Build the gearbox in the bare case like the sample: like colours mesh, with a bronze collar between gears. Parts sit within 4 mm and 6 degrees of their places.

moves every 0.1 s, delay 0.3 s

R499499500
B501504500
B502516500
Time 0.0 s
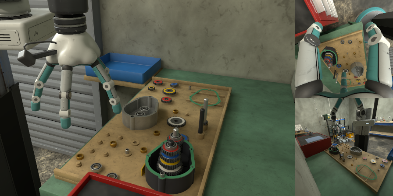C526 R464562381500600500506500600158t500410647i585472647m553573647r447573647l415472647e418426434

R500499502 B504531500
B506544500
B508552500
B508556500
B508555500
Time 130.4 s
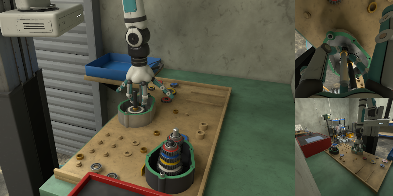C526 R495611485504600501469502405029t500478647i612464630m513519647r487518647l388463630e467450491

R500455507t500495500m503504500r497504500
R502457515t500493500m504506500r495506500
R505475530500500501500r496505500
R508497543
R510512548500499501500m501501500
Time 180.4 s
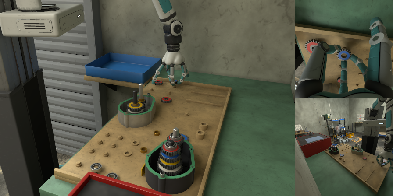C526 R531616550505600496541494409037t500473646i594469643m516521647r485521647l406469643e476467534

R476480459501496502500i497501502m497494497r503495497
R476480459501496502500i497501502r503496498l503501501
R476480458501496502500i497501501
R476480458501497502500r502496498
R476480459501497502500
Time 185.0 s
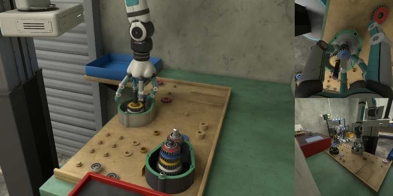C526 R494607485498600504559504420043t500471646i589471645m519524647r483523646l410471644e465447490

Ri513496492l484495490
R499498500t500499501i510497493m499500500l488496492
R499491500i508497494l491497493
R499481499i507498494
R499470498l498500498
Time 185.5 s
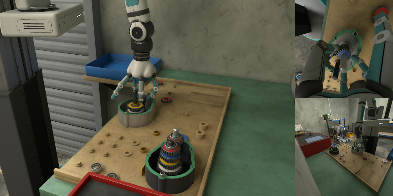C526 R494607485498600504559504420045t500470646i606466635m519525646r482525646l392464633e465447490

R500463496i503499497l497499497
R507463488499500499500
R513470481498500499500
R514483479498500499500
R512493482498500499500
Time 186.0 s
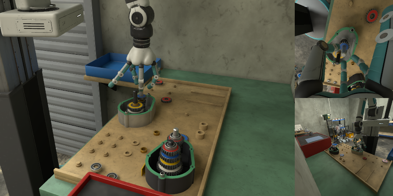C526 R496591482499600503559503420045t500470647i612464629m518525647r482525646l389464631e455436492

R507498488
R503499494
hold
hold
hold
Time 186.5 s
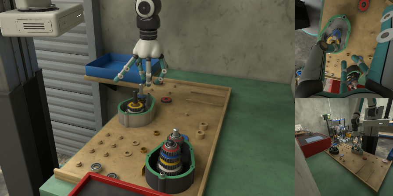C526 R502587475500600501560501420045t500470647i612464629m518525647r482525646l388463630e453436490

Rt500497501m502503501r498503501
Rt500483505m510514505r490514505
Rt500464505m522531505r478531505
Rt500453501m529541500r470541500
Rt500459495m526536495r474535495
Rt500473494m516522494
hold
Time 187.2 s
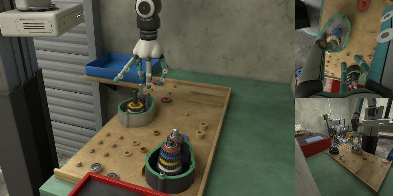C526 R501587475500600501559501420093t500445652i612464629m532544652r468544652l388463630e453436490

Rt500495499
hold
Rr500501500
hold
R500495499500501500500t500505500m498497500r503497500l499500499
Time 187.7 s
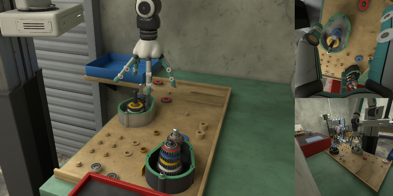C526 R501587475500600501559501420158t500410647i612464629m553572647r447572646l388463630e453436490

R501489497t500508500m496494500r505493500
R505490491500504500500t500511500m494492500r506491500
R511499482500510500500t500510500m494492500r506491500
R517509475500514500500t500508500m494492500r506491500
R520516471500515500500t500506500m494491500r507491500
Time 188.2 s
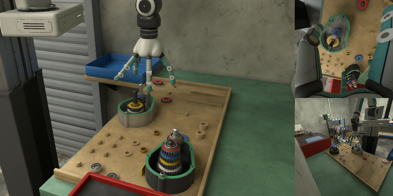C526 R502584474500600501558501419152t500416647i612464629m550568647r451568647l389464631e452435490

R521519469499516500500t500505500m494491500r507491500
R520519470499517500500t500506500m493491500r507491500
R520519470500517499500t500507500m493491500r507491500
R520519470500516499500t500507500m493491500r507491500
R520519469499516500500t500508500m493491500r507490500
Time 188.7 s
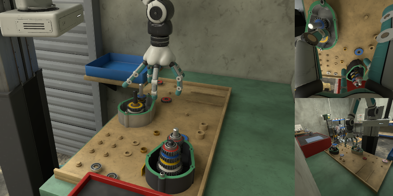C526 R513591459499600500534501406122t500428647i612464629m540555647r461554647l389464631e461446481

R521519470499516500500t500508500m493491500r507490500
R518522473500515499500t500509499m493490499r507490499
R514527479500512499500t500508499m493490497r506491496
R509527486499507499500t500508500m497496500r503496499
R504523494499503499500t500509500m498497499r502497497
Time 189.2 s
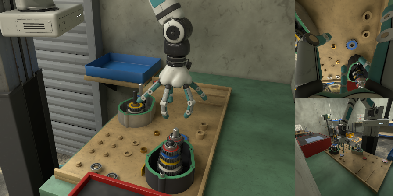C526 R525602443500600501503501400092t500440647i612464629m530542647r471540647l389464631e468462471

R500515499t500511500m498497498
R499508501t500508497m499498499r501499500
R499504501t500507498i498500502m495493496r504494497l499500499
Rt500500501i501500500m500499499r500499500l498499498
Rt500502499m500500499
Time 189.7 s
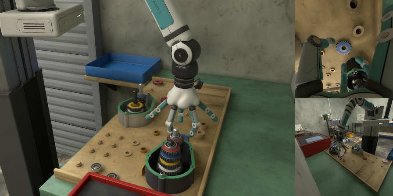C526 R528614438500600500493500400070t500454646i612464629m525534644r476533643l389464631e472472468

Rt500508497i499501501m498498499r502498499l499499499
Rt500518492i495501504m493490496r508490495l502501501
Rt500501498i500499500m500500498r500500498l498500498
Rt500500499i501499499m499499499r501499499l498500498
Rt500492500i503499498m504505500r496506501l497499497
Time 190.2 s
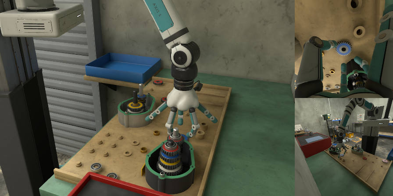C526 R528615438501600500494500400060t500462643i612464630m522531642r478530642l389464631e472473468

hold
hold
Rt500499500
hold
hold
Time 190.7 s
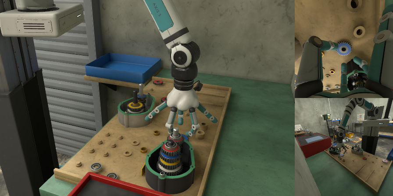C526 R528615438501600500494500400060t500462640i612463630m522530640r478530640l388464629e472473468

R498503500
R498508500
R499512500
R499513501
R499514501
R499513500
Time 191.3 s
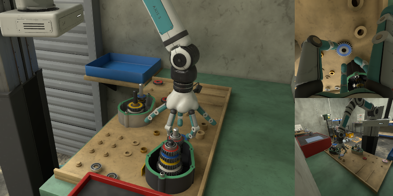C526 R528619438500600500494500400061t500461640i611464631m523531640r477531640l387463629e473475468

R499511500
R499507500t500501498m499499498r501499498
R499504501
R499503501t500503497m499499498
R499503500t500504499i501500499m498498499r502497499l500500501
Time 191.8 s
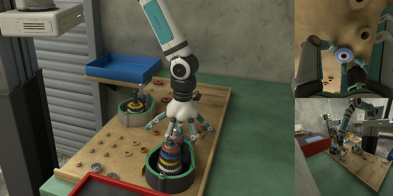C526 R528625438500600500494500400061t500461640i611464631m523531640r478531640l387463629e474480467

R499503500t500511496i499501501m495493497r505492497l503501503
R499503501t500516493i496502504m491489495r509488495l506502505
R498503501t500516492i494502505m491488494r509488494l506502505
R498503501i493502505m492488494l506502505
Rt500513493i494502505l506502505
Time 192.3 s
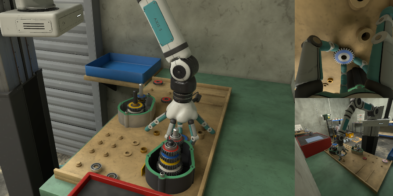C526 R528626438501600500494500400052t500467636i609465633m520528637r480528637l390464631e475481467

Ri494502504m492489494l506502505
Ri494502504r508489494l506502504
Ri496501503l506502504
Ri495502503l506502504
R498501501l507502504
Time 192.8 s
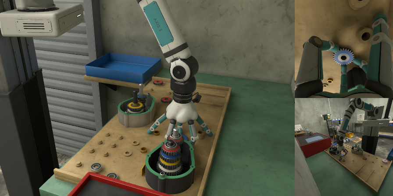C526 R528626438501600500494500400051t500467636i601467639m520527637r480528637l397467638e475481467

R498494501i498501501r508489495
R498485501i495501503
R497473502500499501500t500512494i495501503r507490495l507502504
R494463505500497500500l506502503
R484461515500492500500l506502503
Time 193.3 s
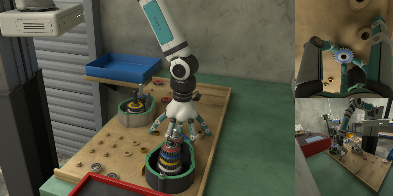C526 R528623438501600500494500400048t500468636i598469641m519526636r481527637l404469641e474479467

R473465525500487500500
R468470530500485500500
R466474532500484500500
R466476533500483500500
R466476533500483501500
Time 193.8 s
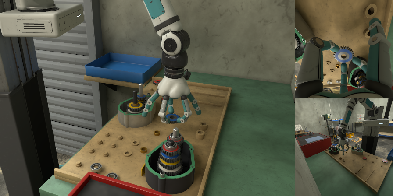C526 R518605448501600500511500401048t500468637i594470643m519526636r481526637l410471645e467458473

R465475533500484501500
R465476533500484500500
R467480531501484500500
R470485528501485501500
R478495520500490501500
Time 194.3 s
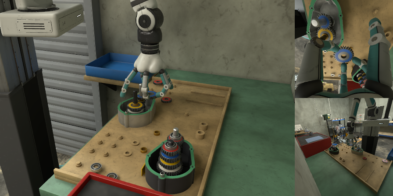C526 R499592465501600499542499409048t500468637i594470643m519526636r481526637l411471645e455439484

R487504511500494500500
R495506504t500513492i499500500m494491495r507490494
R498504501
R499502500
Ri497501501
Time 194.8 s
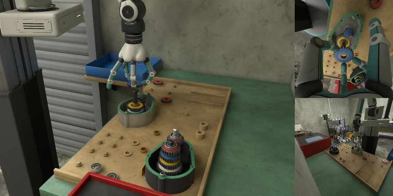C526 R489591475501600500557499418048t500468637i593470644m519526636r481526637l411471645e451434489

R499499499
hold
hold
hold
R500502500500503501500
R500504500499505501500
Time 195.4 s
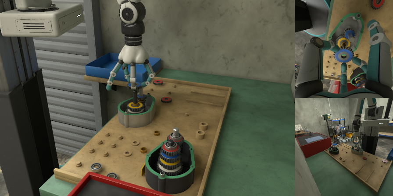C526 R489591475501600500556500417048t500468637i590471645m519526636r481526637l411471645e451435489

R500506500
R499507500500501500500
R499507500
R499506500
R499506500
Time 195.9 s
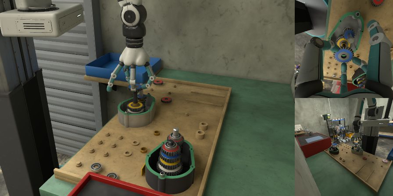C526 R489594475500600499552500415048t500468637i590471645m519526636r481526637l411471645e454437488

R499508500
R499513499
R499516499
R499514500
R499510500
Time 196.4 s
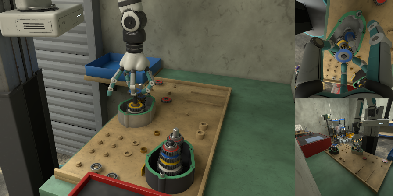C526 R489600475500600499552500415048t500468637i590471645m519526636r481526637l411471645e458441487

R499507500
R499505500
R499504500
R499504500t500510494m495494497r505492495
Rt500503498m498498499r502497498
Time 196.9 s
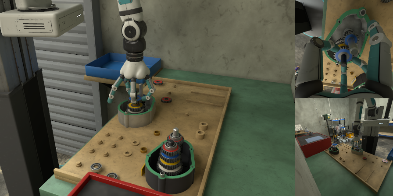C526 R489606475500600499552500415048t500468637i590471645m519526636r481526637l411471645e462446485

R499500500t500500501m500500501r500500501
Rt500499501m501501501r500501501
Rm501501502r499501502
Rt500497503i503499499m502502503r498502503l497499499
Rt500493505i512496493m503504505r496504505l488496493
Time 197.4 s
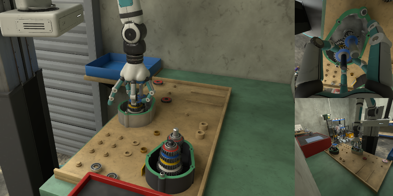C526 R489607475500600499552500415049t500468637i590471645m519526637r481527637l411471645e463447485

Ri515495491m503504503r497504503l487496492
Ri513496492l487496492
Ri511497492m501502500l490497493
Rt500499500i508498493l492497494
Ri506498495l493498494
Rl494498495
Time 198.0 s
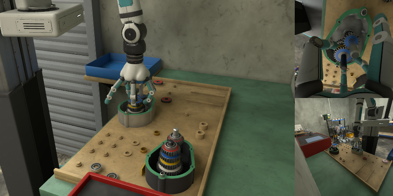C526 R489607475500600499552500415061t500461642i605466636m523531642r477531642l396466637e463447485

Ri502499498
hold
Ri501500499
hold
R499498499
R499491499
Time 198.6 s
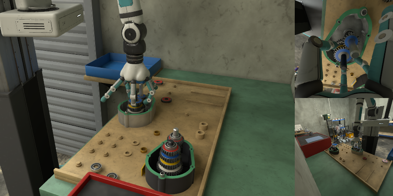C526 R489607475500600499552500415063t500460642i612464629m523532642r477532642l387463629e463447485

R499483499t500502497m499499498r500499498
R500474498500501500500t500506493m497496494r503497494
R504469493500503500500t500509491m495494491r504494491
R511472482500507500500t500510493m494492493r506492493
R519481471500510500500t500508496m494491496r506491496
R523497465500512500500t500505499m498497499r502497499
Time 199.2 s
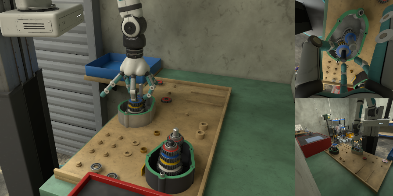C526 R490599474500600499551499414056t500464638i613464629m521529638r479529638l387463629e456439487

R523513465501513500500t500503500m498497500r502497500
R522523466501513500500t500503500m498498500r502497500
R520528469500511499500t500493503m499498499r502498499
R516528475499509499500t500498500i496501503m496495497r504495497l502501502
R512526480499508499500t500502500i500499500m499499500r501499500l501500500
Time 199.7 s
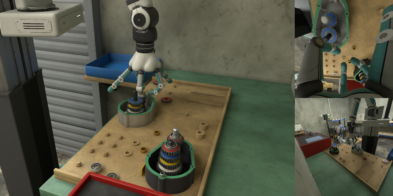C526 R501596458499600500533501405037t500474633i613464629m515521633r484522633l387463629e459446478

R507521488i501500499l500500499
R502516496500502500500t500504499r499501501l499499499
R500510500
R499505500i502499498
R499501500
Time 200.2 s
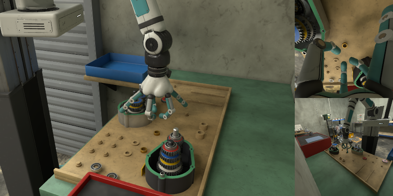C526 R509610447500600500519500402031t500475633i613463629m513519632r487518632l388464630e466459471

hold
Ri501499499
hold
hold
R500506500
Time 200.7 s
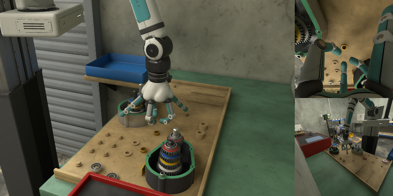C526 R508613447500600500519500402031t500476632i613463629m513519633r486519633l387463629e467460470

R500512500
R499515500
R499514500
R499514500
R499514501
R499514501
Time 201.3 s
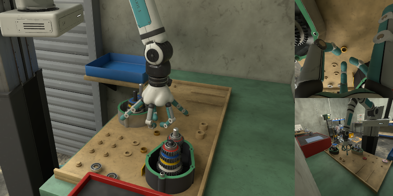C526 R509618447500600500519500402031t500476632i613463629m513519633r486519633l387463629e469465469

R500513500
R499511500
R499508500
hold
R499501501
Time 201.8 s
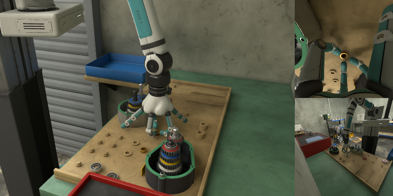C526 R509626447500600500519500402031t500476632i613463629m513519633r486519633l387463629e471471468

Rt500501501m500499501r501499501
Rt500504501m498496501r503497501
hold
Rt500505500m497496500r503496500
Rt500504500m497496500r503496500
R498501500t500504500m497496500r503496500
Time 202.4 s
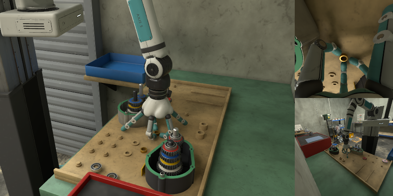C526 R509627447500600500519500402026t500479633i613463629m512517632r487517632l387463629e472472468

Rt500499500r500501500
Rt500501499m500500499r501499499
Rt500503497i497501503m499499497r502498497l503501503
Rt500505497i493503506m498498498r502497498l507503506
Ri493503507l507503506
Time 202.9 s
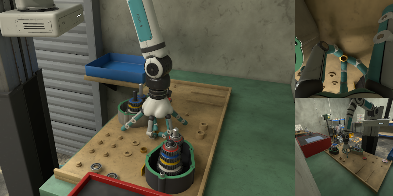C526 R509627447500600500519500402018t500482633i613463629m509513633r490514633l387463629e472472468

Ri494502505l506502505
Ri494502505l506502505
hold
hold
R499494500
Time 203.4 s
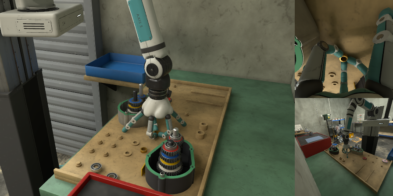C526 R509627447500600500519501402018t500483632i608465633m509513632r490514632l392465634e472472468

R499485501t500503498i494502505r502496498l506502505
R498474502499499499500i494502505m498497498l506502505
R496465504500498499500
R492459510500495500500
R487458517500492501500
